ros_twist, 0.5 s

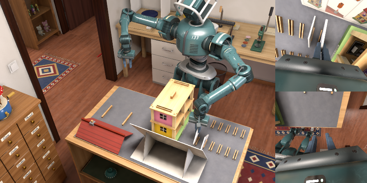R 448 -259 285, 0 0 -100, 49 -87 0, 30. L 494 377 118, 0 0 -100, 32 -95 0, 5. Base. Camera 1503 971 1419, -51 -56 -65, -70 71 -6

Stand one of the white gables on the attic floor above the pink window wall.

right_twist: {linear: {x: 0.000, y: 0.000, z: 0.000}, angular: {x: 0.00, y: 0.00, z: 0.00}}
right_gripper: {position: 0.030}
left_twist: {linear: {x: 0.003, y: -0.012, z: 0.167}, angular: {x: -0.01, y: 0.00, z: 0.64}}
left_gripper: {position: 0.000}
cmd_vel: {linear: {x: 0.000, y: 0.000}, angular: {z: 0.000}}
